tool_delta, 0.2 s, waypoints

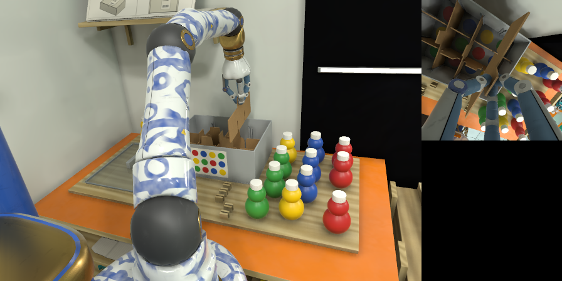R 61 359 981, 7 98 18, 92 1 -39, 0, tips 0 -9 146, 6 4 146, -5 4 146. Base. Camera 617, -4 45 89, 100 9 0

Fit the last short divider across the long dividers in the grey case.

R497499508500500500520t500521487i478484482m523483481 B500500500
